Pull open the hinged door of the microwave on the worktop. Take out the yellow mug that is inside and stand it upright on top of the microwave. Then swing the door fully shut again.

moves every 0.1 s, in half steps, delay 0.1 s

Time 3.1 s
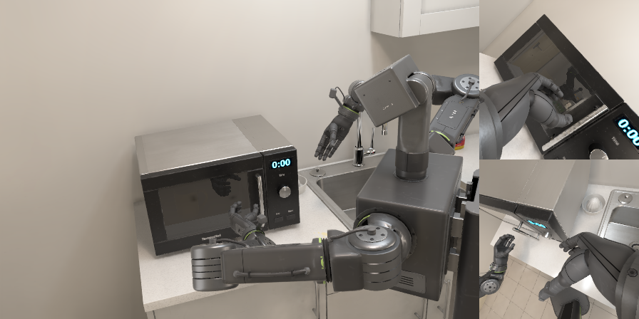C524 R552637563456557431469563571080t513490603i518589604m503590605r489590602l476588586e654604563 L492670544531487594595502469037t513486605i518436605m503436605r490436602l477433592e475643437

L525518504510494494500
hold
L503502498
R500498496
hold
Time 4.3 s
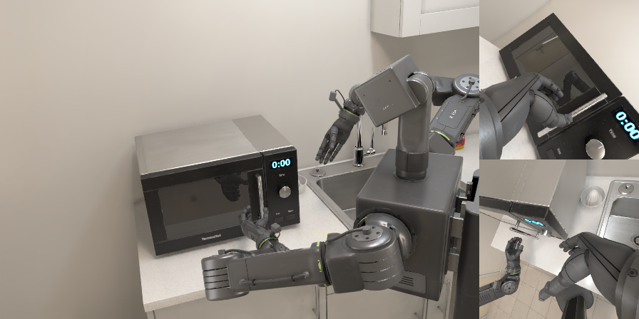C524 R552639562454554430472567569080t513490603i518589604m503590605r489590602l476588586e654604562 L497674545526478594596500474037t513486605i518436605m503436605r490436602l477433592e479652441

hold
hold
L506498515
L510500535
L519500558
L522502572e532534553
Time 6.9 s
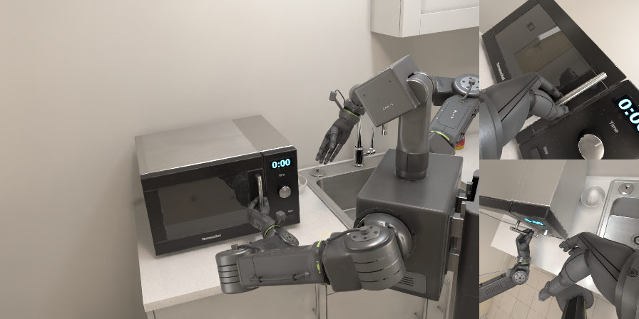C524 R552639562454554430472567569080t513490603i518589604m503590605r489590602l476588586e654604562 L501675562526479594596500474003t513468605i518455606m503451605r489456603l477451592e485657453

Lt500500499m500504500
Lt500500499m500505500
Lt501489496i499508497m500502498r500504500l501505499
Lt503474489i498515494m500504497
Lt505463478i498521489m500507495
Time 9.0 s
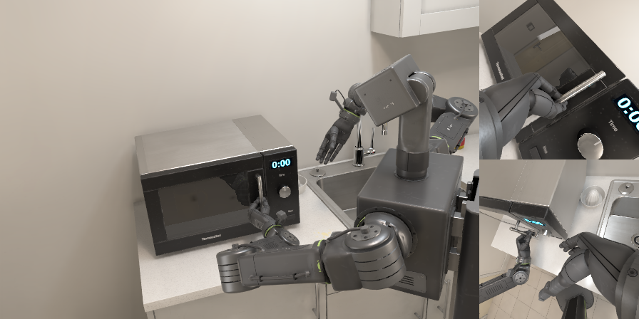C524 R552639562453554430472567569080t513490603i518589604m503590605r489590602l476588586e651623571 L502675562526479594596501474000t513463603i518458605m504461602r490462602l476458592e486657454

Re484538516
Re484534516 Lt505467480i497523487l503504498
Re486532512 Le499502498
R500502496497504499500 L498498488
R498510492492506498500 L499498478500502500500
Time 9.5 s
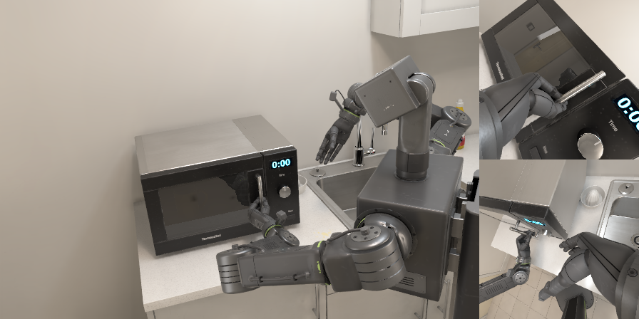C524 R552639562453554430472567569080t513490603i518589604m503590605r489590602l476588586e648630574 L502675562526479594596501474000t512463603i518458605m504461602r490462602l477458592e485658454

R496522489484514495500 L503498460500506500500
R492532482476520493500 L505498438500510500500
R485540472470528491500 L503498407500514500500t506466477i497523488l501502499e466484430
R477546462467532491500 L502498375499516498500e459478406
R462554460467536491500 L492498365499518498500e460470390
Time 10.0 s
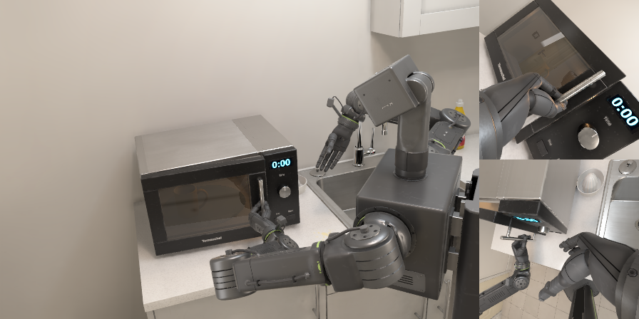C524 R550644560447546429482576562080t513490603i518589604m503590605r489590602l476588586e649632573 L503675553531479593595501469000t513462603i518457606m504461602r490462602l477458592e482657447

R443562459468538488500 L483500358499518498500t506467478i497524487e463468372
R419564453475540488500 L472500353500516500500e470466359
R398562444485538490500 L461500348500514500500e479464347
R379556443501536493500 L450498347e490460346
R367552446513530495500e333484565 L439498349500506500500e504462342
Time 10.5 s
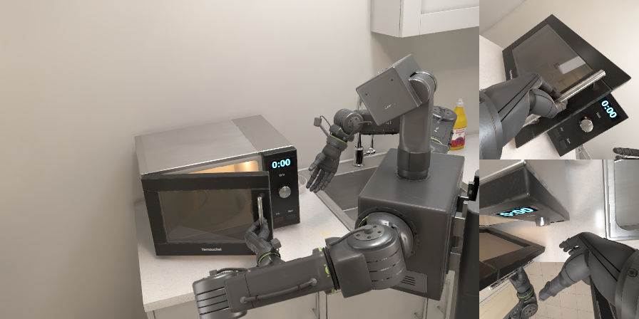C524 R537655552433538436502587550080t513490603i518589604m503590605r489590602l476588586e641630579 L501675526540479589591500459000t513461603i518457606m504461602r490462602l477457592e476652424

R361546456527526499500e312482553 L429498354e521470335
R357542465538522502500e304484538 L421498361498502501500
R360536475546520504500e303484515 L410498367498498501500e546474349
R366532481550518507500e311476497 L403498373498496501500e552472364
R377528488550516509500e327462481 L393498381498492501500
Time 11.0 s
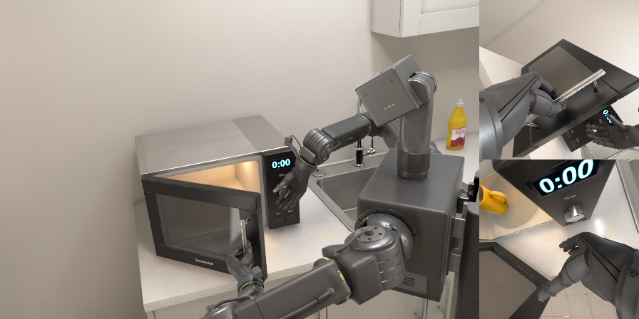C524 R511665545425549456512576564080t513490603i518589604m503590605r489590602l476588586e606627588 L488674499541480589591500458000t513461603i518457606m504461602r490462602l477458591e479646394

R384524493553514509500e340448467 L388500388498488501500
R394522499553512509500e350442453 L386500394498484501500
R401522502554512511500e357438440 L381498401498482501500i497521488
R405522507554512511500e365440429 L378498412500480500500
R408520507554514511500e369444417 L381498422500478500500
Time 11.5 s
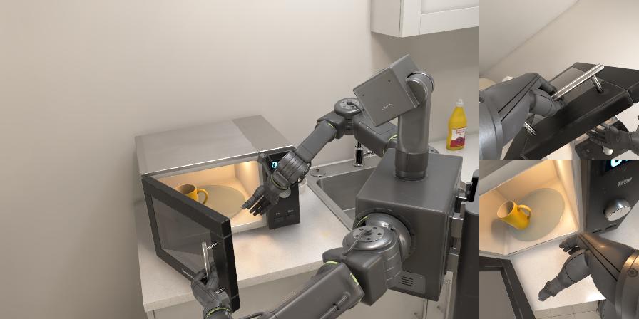C524 R488671545419556480515552584080t513490603i518589604m503590605r489590602l476588586e576619583 L465675479533481592594500466000t512457602i518458605m504459602r490462602l478459591e488640376

R412518510554514511500e374450405 L393498436500478500500t506472480i497522488
R415518511552514512500e380458395 L416496451500480500500
R418516513553514514500e386472389 L444496465
R421516514553514514500e396494391 L469496476500490500500i497524487
R425516514552514515500e404508389
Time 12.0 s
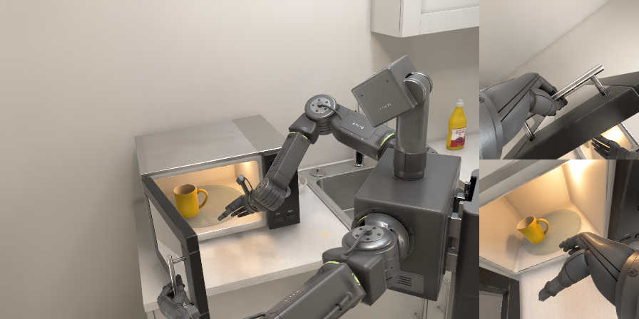C524 R471676548415552506520522595080t513490603i518589604m503590605r489590602l476588586e552610565 L447675470523481596597500477000t512457602i518457606m504459602r490462602l477459591e490639373

R429516512549514514500e412520386
R439512509542512513500e426526395
R451508507534510511500e443524410
R468500504524508510500e463520438 Li497525486l501501500
hold
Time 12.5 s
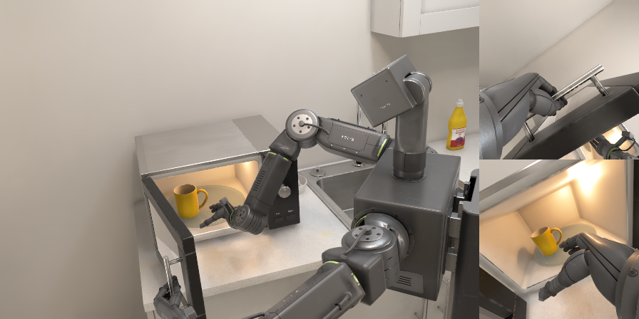C524 R457679551412540526527496596080t513490603i518589604m503590605r489590602l476588586e535613543 L445675469522481596598500478000t512457602i518457606m504459602r490462602l477458591e490639373

hold
R502496499
Ll502502499
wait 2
L506498490t505473481
Ll501501500
R506496499
hold
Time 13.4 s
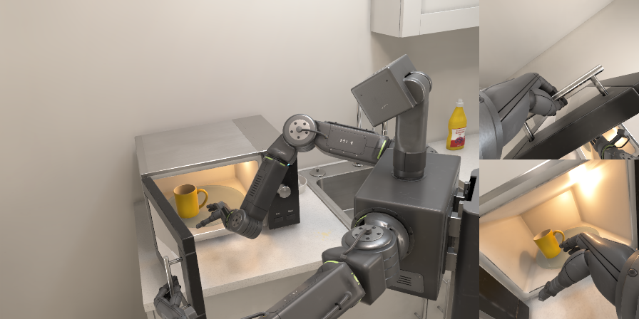C524 R456679552412538529528494596080t513490603i518589604m503590605r489590602l476588586e534613541 L446675469522481596598500478000t512457602i518457606m504459602r490462602l477458592e490639373

Ll501502499
R505496497
R505496497
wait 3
Rt500497499i500504498m500502499
Rt500490495i500512494m500508496r500505498l500502499
Rt498484491i500516490m500514492r500511494l499508495
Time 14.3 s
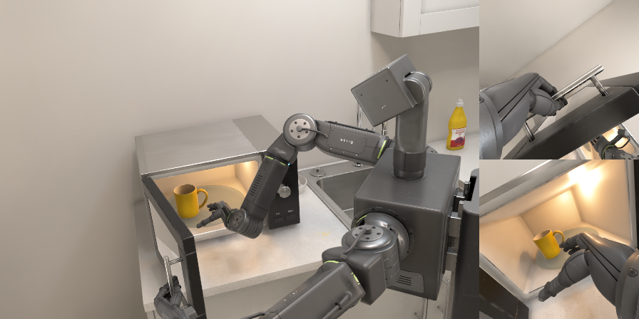C524 R457679552412538529528494596080t513486602i518591603m503592604r489591602l476588586e534613541 L446675469522481596598500478000t512457602i518457606m504459602r490462602l477459591e490639373

Rt498484488i500517488m500514490r500518488l499511491
Rt500488490i500513490m500513490r500513490l498515486
Ri500509492m500509493
Ri500504496m500505496r500505495 Lt505474481i498523487m500505498
Rt501499499i500501498r500504497l499503496 Lt504474480
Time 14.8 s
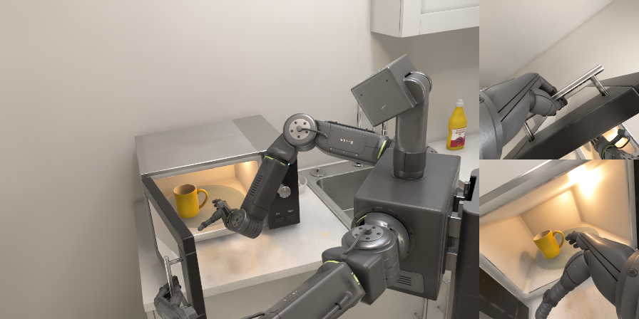C524 R457679552412538529528494596080t512469590i518610591m503610592r489607590l474604572e534613541 L446675469522481596598500478000t512457602i518457606m504459602r490462602l477459591e490639373

R503496501t501503502i500492505m500496503r500497503l501496504
R495498512501504502500t500509507i500487510m500490508r500489509l502491509 L504498491t505474481
R488500527501508506500t500511509i500488509m500488509r500488509l502489511 Li498523487
R476504552502516512500t500509507i500492506m500488508r500489507l501495504 Lt505474482
R472508573502522517500t500506504i500494503m500494503l500497502e491564509 Lt506474483i497524487
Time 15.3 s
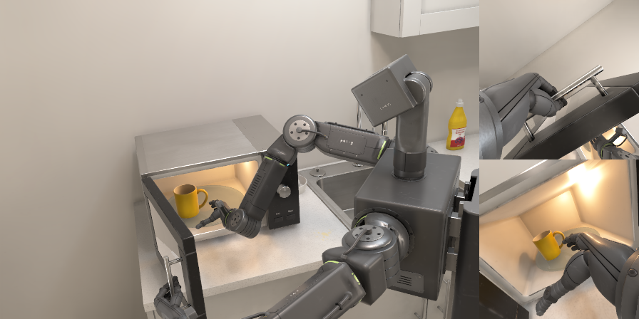C524 R455679554412537531531494595080t513478597i518598599m503600599r489600597l477594581e534614541 L446674469522481596598500478000t512457601i518458605m504459602r490462602l477458591e490639373

R474514590504530520500t500504502m500496502
R481520597504534523500t500504502i500496502
R494522592504534523500t500509503i500490503m500494502
R506524581504532523500t500498499i501500500m500499501
R514520563503526519500t500504501i500498501m500498501
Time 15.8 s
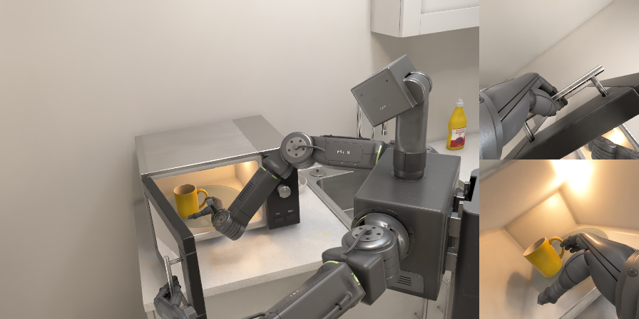C524 R450683573416523550551498586080t513487601i518588603m503592603r489595599l476592582e532630542 L446675469522481596598500478000t512457601i519457606m504459602r490462602l477459591e490639373

R518516545503520514500t500516504i500494502m500496501e495544487
Rt500499500i500503499m500502500e496526489
R510502510i500505498
Rt500490497m500504499
Li496524486
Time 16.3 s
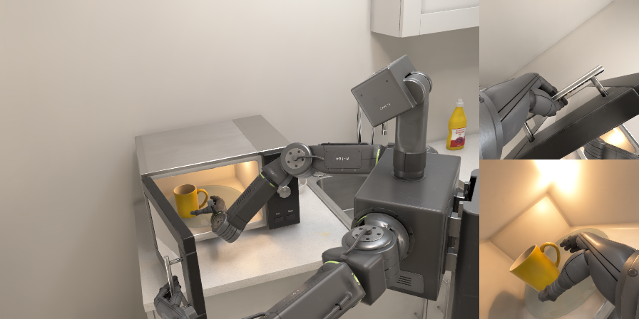C524 R452685579420517557558500582080t513487602i518592602m503594603r489595599l476592582e532634541 L446674469522481596598500478000t512457601i519457606m504459602r490462602l477459591e490639373

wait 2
R503496498
Re499508498 L504496491i497522487e503506496
Le505510493
R503496498e501510502 L504498491e508518489
R502496499 Le507520492
hold
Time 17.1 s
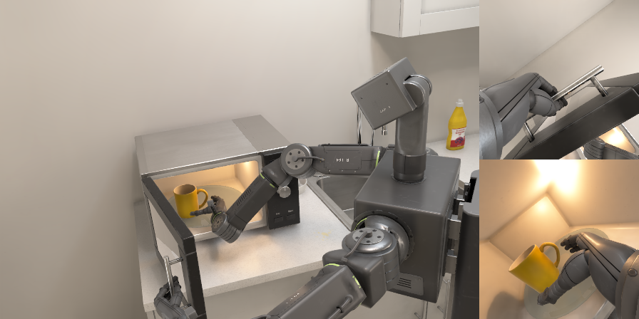C524 R452685580420517557558500581080t513484601i518594602m503595603r489595599l476592582e532635541 L446674469522481596598500478000t512457601i518459605m504459602r490462602l477459591e490640372

R503496498
hold
hold
hold
R503496501499496498500
R501494502495492496500e508498518
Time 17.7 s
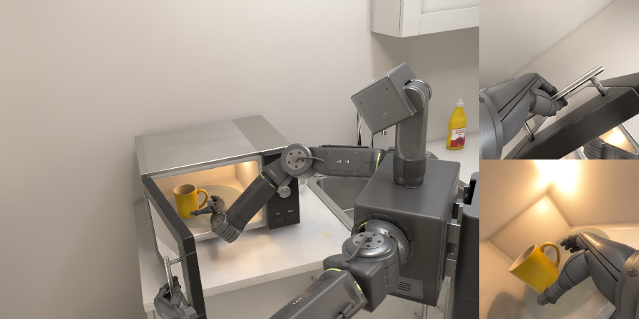C524 R452685580420517557558500581080t513484601i518594602m503595603r489595599l476592582e532635541 L446674469522481596598500478000t512457601i518459605m504459602r490462602l477459591e491642371

R497494504493486492500
R497492506491482491500e517492539
R497492506492482490500e521496541 Ll501502499
R498494505493484492500 Lt507474483
hold
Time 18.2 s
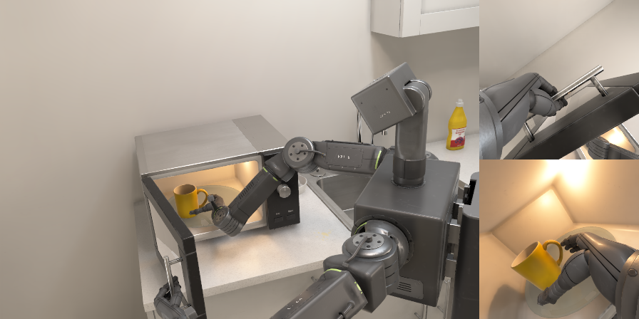C524 R451685581416524549550501586080t513484601i518594602m503595603r489595599l476592582e534633547 L446674469522481596598500478000t512457601i518459605m504459602r490462602l477459591e491642371

R502496499
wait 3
Ll500501500
R503494498
Re500506500 L504496491e503504496
Re501508502 Ll501502499e505510493
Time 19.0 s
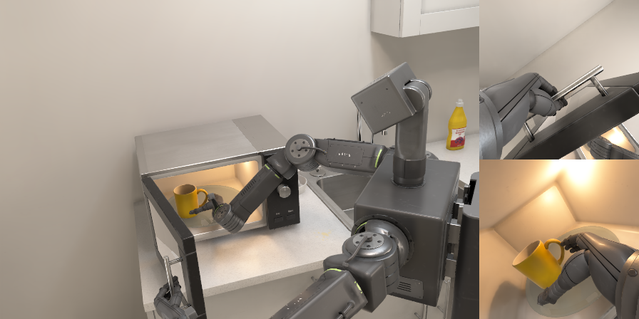C524 R450685581415526545547501588080t513484601i518594602m503595603r489595599l476592582e536632550 L446674469522481596598500478000t512457601i518459605m504459602r490462602l477458591e491642371

Re502510503 Le506516490
Re504512503 Le509520488
Re505514504 Le511524487
Re505516504 Le512528484
Re507516505 Le514534483
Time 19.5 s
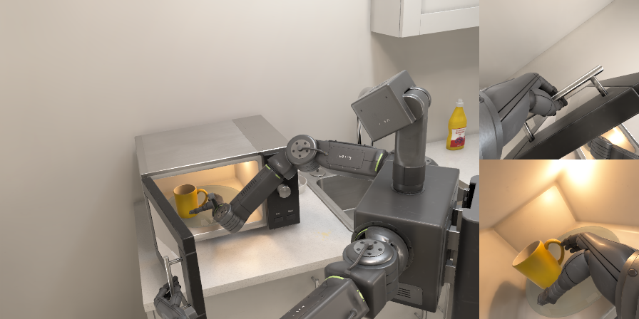C524 R450685581415526545547501588080t513484601i518594602m503595603r489595599l476592582e537633550 L446674469522481596598500478000t512457601i518459605m504459602r490462602l477459591e492644370

Re507520505 Le515538482
Re507520505 Le515540482
Re506520503 Le515538485
Re507518501 Le513538486
Re508522502 Le515540485
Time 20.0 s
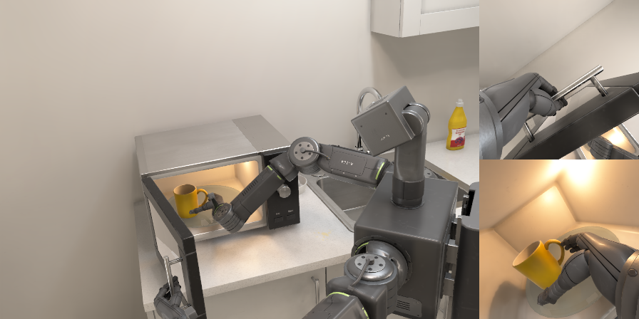C524 R450685581415526546548501588080t513484601i518594602m503595603r489595599l476592582e538636552 L446674469522481596598500478000t512457601i518459605m504459602r490462602l477459591e496652366

Re508522502 Le513544486
Re508522502 Le513542486
Re507522501 Le512540489
Re507524501 Le512540489
Re509524500 Le512542489
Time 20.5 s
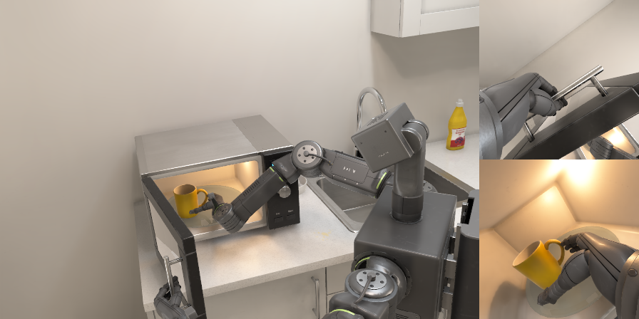C524 R450685581415526546547501588080t513484601i518594602m503595603r489595599l476592582e540639552 L446674469522481596598500478000t512457601i518459605m504459602r490462602l477459591e498659364

Re509526500 Le510544490
Re509528500 Le510546490
Re509530500 Le511548491
Re509530500 Le510550492
Re509530500 Le508548493
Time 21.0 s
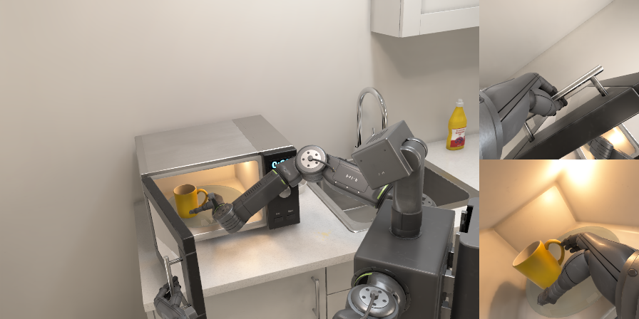C524 R450685581415526546547501588080t513484601i518594602m503595603r489595599l476592582e542643553 L446675469522482596598500478000t512457601i518459605m504459602r490462602l477459591e500667362

Re508528498 Le506544494
R503498498e505524497 Le504534495
Re503520498 L504498491
hold
hold
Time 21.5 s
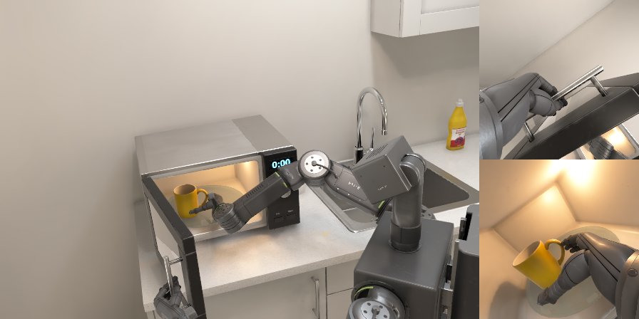C524 R450685581415526545547501588080t513484601i518594602m503595603r489595599l476592582e544647552 L446675469522481596598500478000t512457601i518459605m504459602r490462602l477459591e501675361

hold
hold
R501500497502506503500
R495500498504512507500
R485504502508522510500
R476504506510526510500e446552440
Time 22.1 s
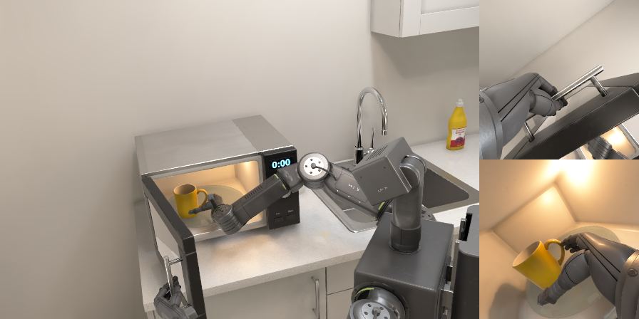C524 R449685582417523550552501586080t513484601i518594602m503595603r489595599l476592582e542650550 L446675469522481596598500478000t512457601i518459605m504459602r490462602l477459591e501676361

R461502517510524510500e445570437
R453498526t500501500i500499500m500499500r500499501e449582446
R450496534i500498501e455592456
R455498539502504503500t500503502i500497502m500498502r500498501l500498502e464598456
R468498541t500508502i500497501m500498500r500498501e469592456
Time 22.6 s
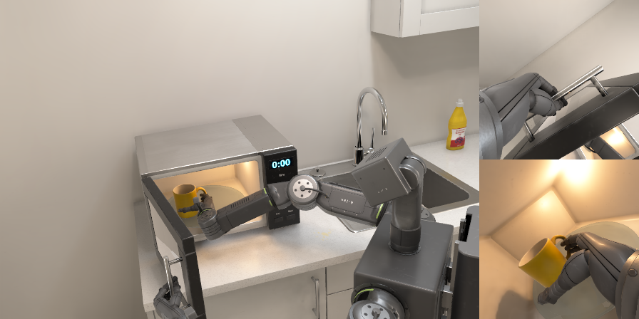C524 R441685586422518559560500580080t513485601i518593602m503594603r489594600l476592582e534660542 L445675469522481596598500478000t512457601i518459605m504459602r490462602l477459591e501676361

R478498539t500524504i500489503m500493501e474586448
R493498529t500499500i500499501m500499501e480562463
R500498516
Rt500488497i500503499m500503500
Rt500501500i500499500m500498500r499499501l500496502
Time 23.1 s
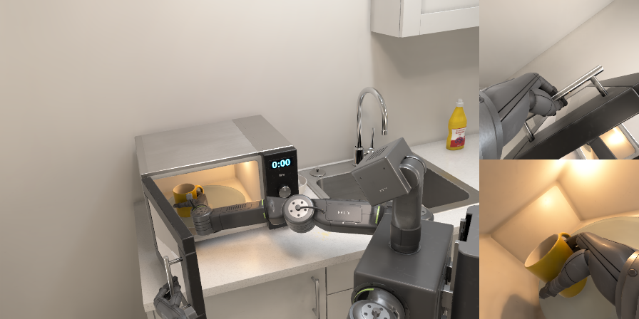C524 R436685593422517560561501579080t513490603i518592603m503591605r490590602l476590584e529674535 L446675469522481596598500478000t512457601i518459605m504459602r490462602l477459591e501676361

R508498498m500494501r499494501l500495503
Rt500503501m500495501r499495500
Rm500496501l500499501
Rm500495500r499496500
Rt500505501r499495500l500499500
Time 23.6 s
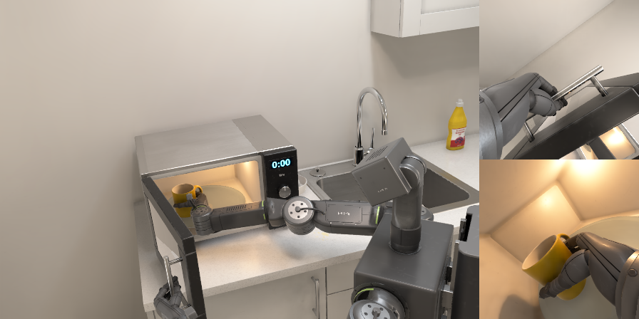C524 R436685593422517560561500579080t513492604i518588605m503586605r490584602l476586587e529675534 L446675469522481596598500478000t512457601i518459605m504459602r490462602l477459591e501676361

Rt500508501m500496500l500497502 Ll500502499
Rm500495500r500501500l500499500 Lt508475483
R510496497500500500500t500501500m500495500l500501499
R510496497t500509501i500496501m500498500r500499500l500499500
Rt501526501i500487503m500494500r500497500l500496502
Rt502543497i499480503m500490500r500495500
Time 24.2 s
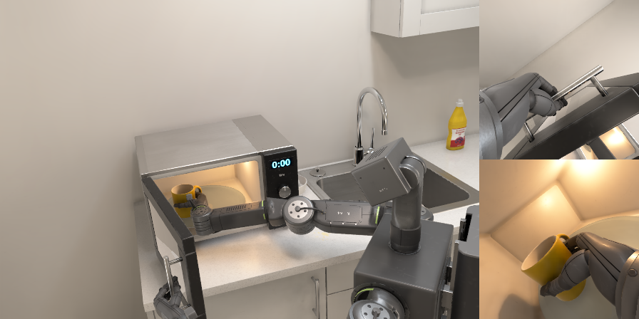C524 R436686593422517560561500579076t513495604i518586605m503581605r490582602l477584587e529674534 L446675469522481596598500478000t512457601i518459605m504459602r490462602l477459591e501676361

Rt503547494i499480502m500488499r500493500
R508490498t503547493i500480502m500488499
R508482498r500493501
R508476498
R509472495
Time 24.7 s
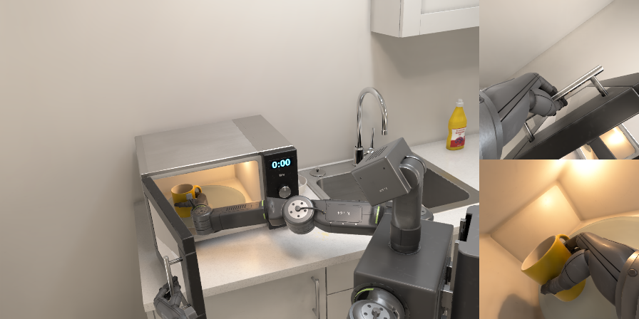C524 R436685593422517560561500579072t513497605i517583606m503580605r489580602l477580589e529674534 L445675469522481596598500478000t512457601i518459605m504459602r490462602l477459591e501676361

hold
R509486495
hold
hold
hold
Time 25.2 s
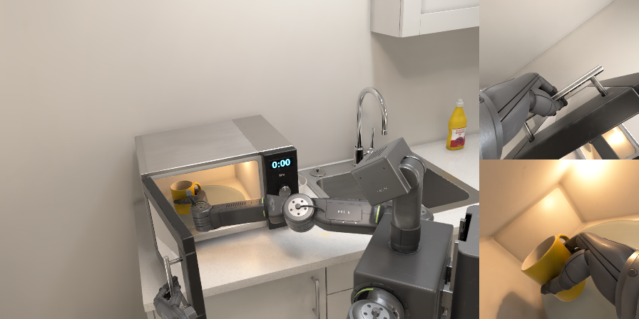C524 R436682593422517560561500579072t513497605i517583606m503580605r489580602l477580589e529673534 L446675469522481596598500478000t512457601i518459605m504459602r490462602l477459591e501676361

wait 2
R512496477500496500500e516482537
R514494456500490500500
R520488420501482502500
R522486392501476502500e533422548
R525488367501472502500e528414521
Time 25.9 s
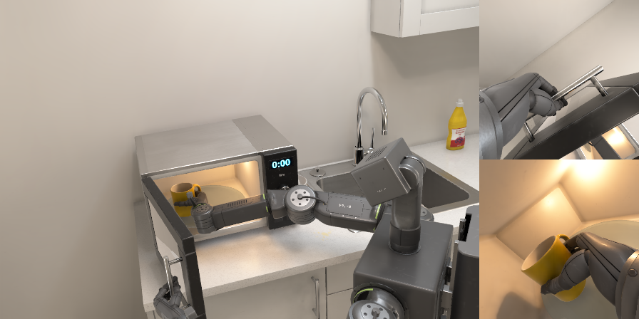C524 R437682588420518557558500581072t513497605i517583606m503580605r489580602l477580589e532668541 L445675469522481596598500478000t512457601i518459605m504459602r490462602l477459591e501676361

R525490356500470500500e521408493
R527492350500468500500e515412473
R528484352499468498500e514416463
R527460364500470500500e518420463
R525430381500474500500e524422469
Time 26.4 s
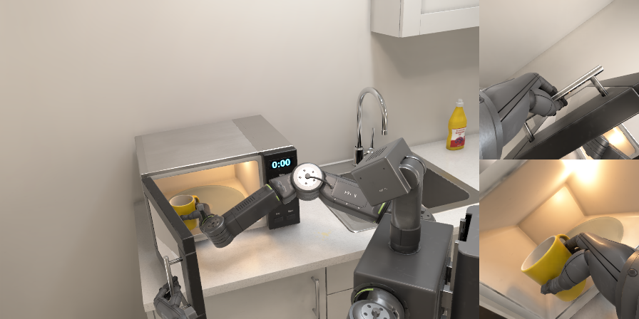C524 R440681561410517540541500591072t513497605i517583606m503580605r489580602l477580589e537650542 L446675469522481596598500478000t512457601i518459605m504459602r490462602l477459591e501676361

R523396414500480500500e532424480
R519368444502484499500e539426488
R517350472 Li497523487
R516344487500494500500
R515340494500496500500
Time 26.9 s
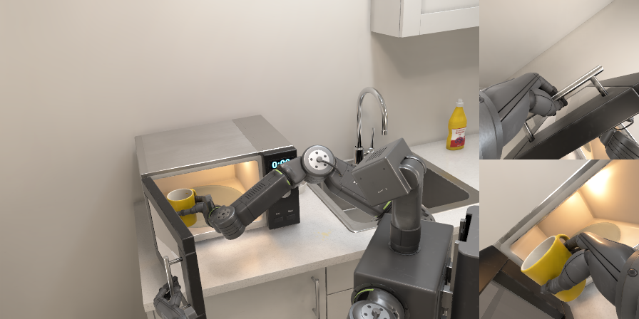C524 R444660545405517527528500596072t513497605i517583606m503580605r489580602l477580589e545633538 L446675469522481596598500478000t512457601i518458605m504459602r490462602l477459591e501676361

R514340497500496500500
R516340500501496502500
R516344509501496502500t502546493i500482502m501488499r500494500
R520360537
R524384569
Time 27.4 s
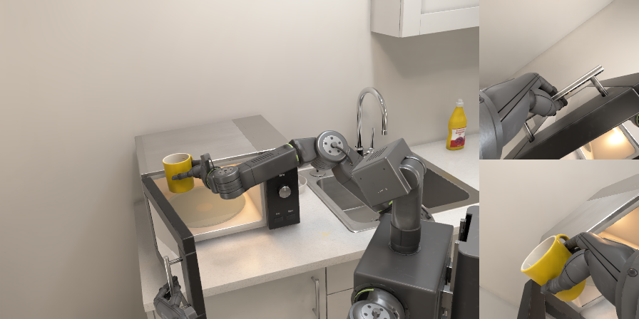C524 R445633545405518525526500597072t513497605i517583606m503580605r489580602l477580589e551626536 L446675469522481596598500478000t512457601i518458605m504459602r490462602l477459591e501676361

R527422602
R528456621
R530482632501502502500
R527496636
R528500638501504502500
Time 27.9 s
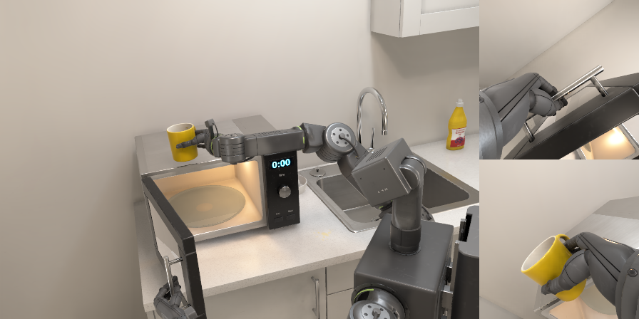C524 R449618563405518524525500597072t512497604i517583606m503580605r489580602l477580589e557624544 L446675469522481596598500478000t512457601i518458605m504459602r490462602l477459591e501676361

R526504634
R526514621500504500500 Li497524486
R522526602
R517536568
R511538537r500492501
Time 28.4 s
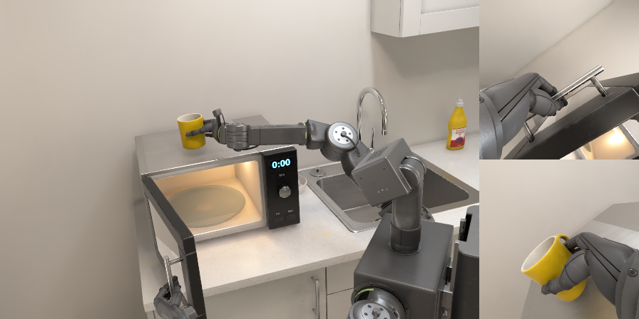C524 R453621589405517526527501596072t512497604i517583606m503581605r489580602l477580589e562628555 L446675469522482596598500478000t512457601i518458605m504459602r490462602l477459591e501676361

R507526512
hold
hold
hold
R504498495
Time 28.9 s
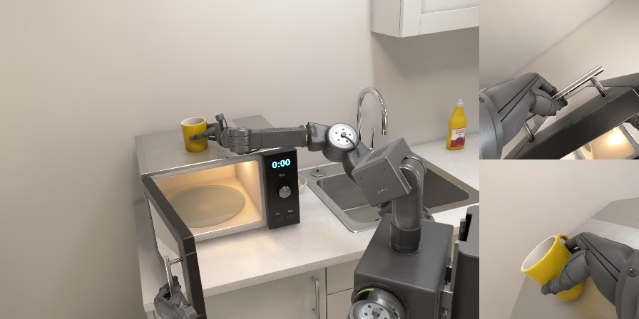C524 R454626594405517527527500596072t512497604i517583606m503580605r489580602l477580589e563631559 L446675469522481596598500478000t512457601i518459605m504459602r490462602l477459590e501676361

hold
Rt503536498i500487502m500490500r500495500l500499501
Rt501512501i500496501m500497500r500498500l500500501
Rt500499500i500501500m500501500r500501500l500501500
Rt499499500i500502500r500502500l500502499
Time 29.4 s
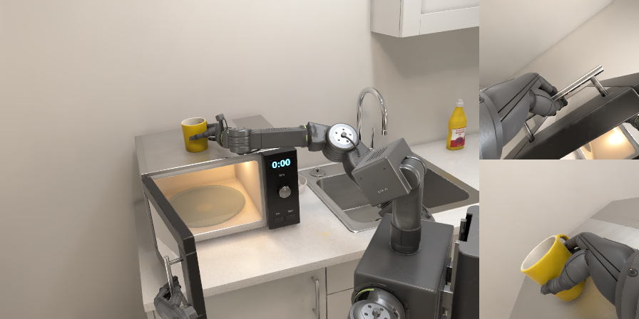C524 R454626594405517527527500596073t513496604i517583606m503581605r489580602l477580590e563631559 L446675469522481596598500478000t512457601i518459605m504459602r490462602l477459590e501676361

Rt500499500i500503499m500502500r500502500
R504498495t500499500i500503499m500503500r500503500l500503498
Rt500498500i500505498m500504500r500505500l500504498
Ri500505498r499505500
Ri500505498r499505500
Ri500504498r499505499
Ri500504497r499505499
Ri500504497r498505499
